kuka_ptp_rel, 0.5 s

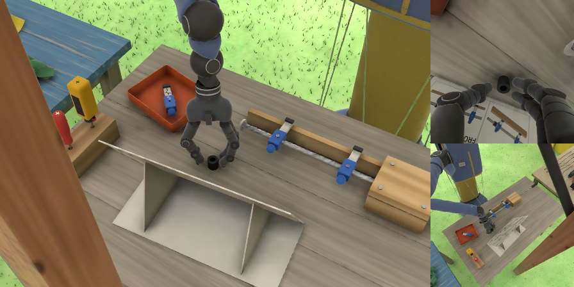R joints 100 34 -113 100 -56 -2 25, 847 -105 37, 22 19 -96, -65 76 0, 38, tips 0 -31 177, 15 30 178, -15 29 178. Torso joints 680. Camera 1431 461 1043, -47 -44 -76, -65 76 -4

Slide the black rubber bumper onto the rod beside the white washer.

PTP_REL {A1 -0.48, A2 -0.06, A3 -0.10, A4 -0.19, A5 0.31, A6 -0.35, A7 -0.21}
GRIP(35.3)
SET_thumb({thumb_x 0.0, thumb_y 3.0, thumb_z -0.5})
SET_index({index_x 0.0, index_y -2.1, index_z 0.0})
SET_middle({middle_x 0.0, middle_y -2.1, middle_z 0.0})
